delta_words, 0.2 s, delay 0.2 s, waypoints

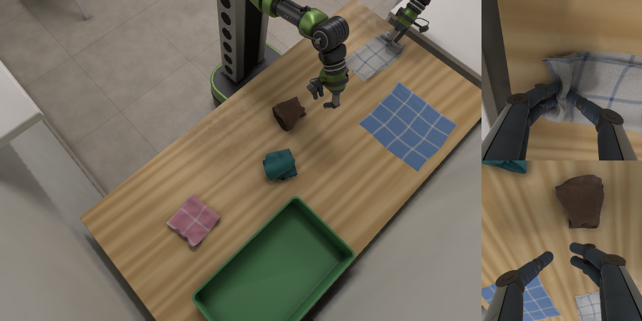R 275 842 509, 0 100 0, -50 0 87, 25, tips 0 -21 145, 12 20 147, -12 20 146. L 615 953 849, 1 100 0, -74 1 -67, 11, tips 0 16 145, 12 -12 147, -12 -12 147. Base. Camera 1750, 1 94 33, 100 -1 0

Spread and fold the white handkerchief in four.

R right 1 open 1t500499501i500501500m500501500 L left 5 down 4 near 3 tipaway 1 tipright 1 close 7t500502501i500509499m500509499 B500500500
